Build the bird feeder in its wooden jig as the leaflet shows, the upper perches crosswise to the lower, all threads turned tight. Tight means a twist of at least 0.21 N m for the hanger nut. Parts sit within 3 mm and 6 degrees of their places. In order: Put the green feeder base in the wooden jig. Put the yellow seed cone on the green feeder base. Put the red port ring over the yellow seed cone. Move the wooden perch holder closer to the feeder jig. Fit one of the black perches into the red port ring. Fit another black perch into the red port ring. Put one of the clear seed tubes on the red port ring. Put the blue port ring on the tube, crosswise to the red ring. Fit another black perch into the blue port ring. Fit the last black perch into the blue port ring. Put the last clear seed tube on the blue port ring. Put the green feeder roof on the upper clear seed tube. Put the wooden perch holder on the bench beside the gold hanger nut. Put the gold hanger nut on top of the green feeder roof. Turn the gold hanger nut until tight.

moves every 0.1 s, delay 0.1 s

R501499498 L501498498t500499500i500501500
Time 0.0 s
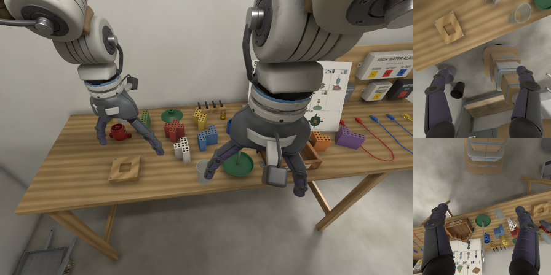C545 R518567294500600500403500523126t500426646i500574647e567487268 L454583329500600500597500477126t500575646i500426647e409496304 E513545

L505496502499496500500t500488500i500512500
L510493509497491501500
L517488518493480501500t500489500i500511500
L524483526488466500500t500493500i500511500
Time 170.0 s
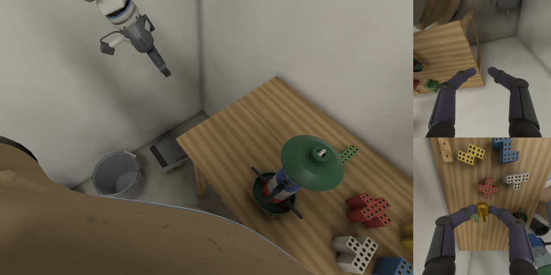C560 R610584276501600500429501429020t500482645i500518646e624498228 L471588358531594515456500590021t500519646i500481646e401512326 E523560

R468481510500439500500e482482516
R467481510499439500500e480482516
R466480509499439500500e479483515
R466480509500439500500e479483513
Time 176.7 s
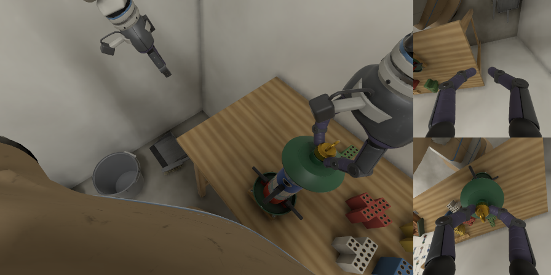C560 R546567285501600500490500599022t500481646i500520646e590484254 L471588358531594515456500590021t500519646i500481646e402512325 E523560

Rt500495500i500504500
hold
hold
Rt500499500i500501500
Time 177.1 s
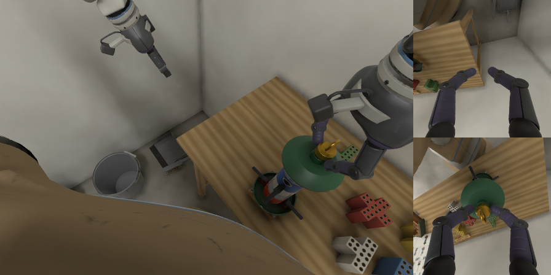C560 R546568284501600500489500599031t500476646i500523646e590484254 L471588358531594515456500590021t500519646i500481646e401512326 E523560

R501499499500498500500t500498500i500502500
R501499499500485500500
R501499498500470500500
R501499497500458500500e499495495
R502499497500451501500
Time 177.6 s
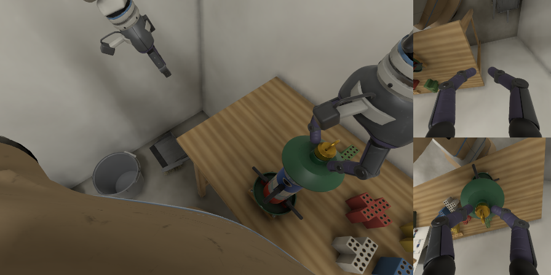C560 R547568284501600500462500592034t500475646i500525646e590483253 L471588358531594515456500590021t500519646i500481646e401512325 E523560

R502498498500447501500
R502498498500445500500
R502499499500446500500e496494496
R501499499500445500500
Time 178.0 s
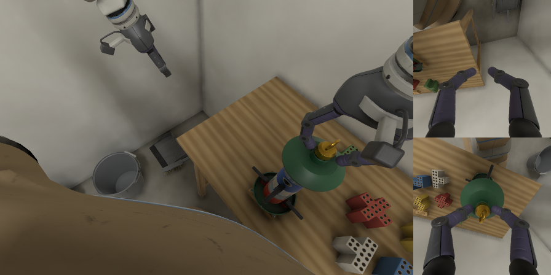C560 R547567284500600500409500542034t500474646i500525646e590481251 L471588358531594515456500590021t500519646i500481646e401512326 E523560

R501499499500446500500
R501499498500445500500
R501499499500445500500e494495496
R501499499500446500500
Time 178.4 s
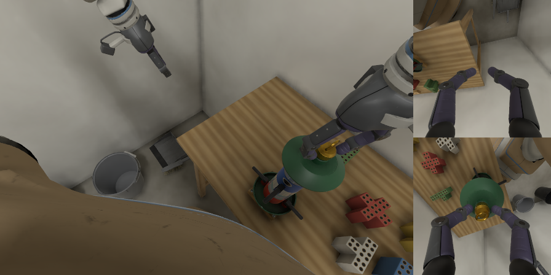C560 R547567284500600500406500466034t500474646i500525646e589479249 L471588358531594515456500590021t500519646i500481646e402512326 E523560

R500498499500447500500
R500498498500446500500
R501499499500445500500e493494496
R501499499500445500500
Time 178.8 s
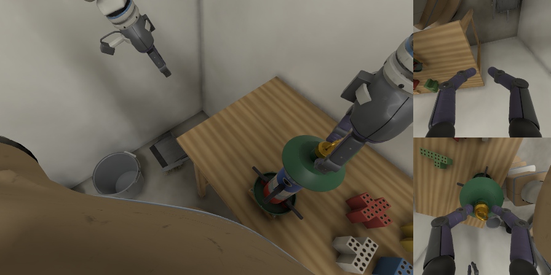C560 R547567285500600500455500411034t500474646i500525646e587477248 L471588358531594515456500590021t500519646i500481646e402512325 E523560

R500499498500446500500
R500499498500446500500
R501499498500445500500
R501499499500446500500e494494495
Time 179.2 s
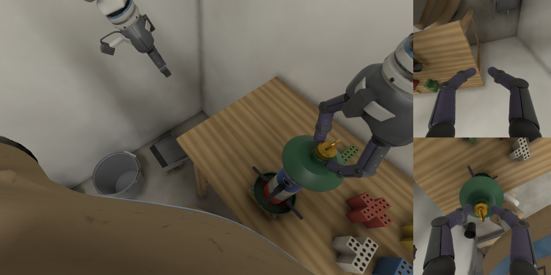C560 R547567285500600499529499404034t500474646i500525646e585475246 L471588358531594515456500590021t500519646i500481646e402512326 E523560

R501499498500445500500
R501499498500446500500
R501499498500446501500
R501499499500445501500e494496496
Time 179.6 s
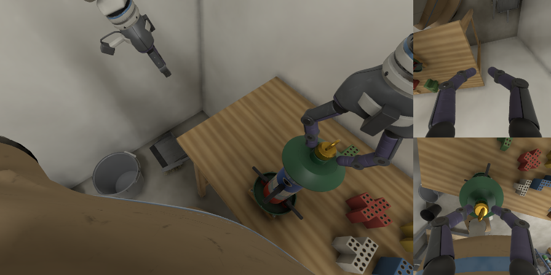C560 R548567285501600500588499452034t500474646i500525646e583473244 L471588358531594515456500590021t500519646i500481646e402512326 E523560

R500499499500446500500
R500499498500446500500
R500499498500445500500
R501499499500446500500e501501502
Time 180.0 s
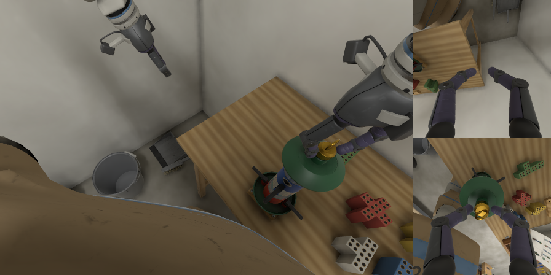C560 R547567285500600500596500526034t500474646i500525646e580471242 L471588358531594515456500590021t500519646i500481646e402512326 E523560

R501499499500452500500
R501499499500460501500
R501499498500476500500
hold
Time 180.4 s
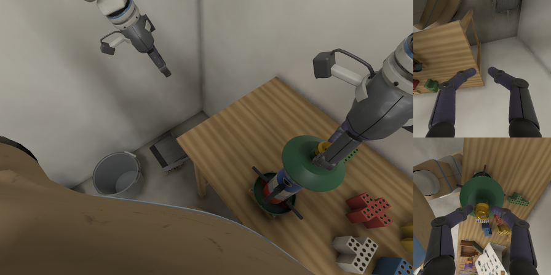C560 R548567285500600500562500578034t500474646i500525646e580471242 L471588358531594515456500590021t500519646i500481646e402512326 E523560

R500499498500499500500
hold
hold
hold
R500499499
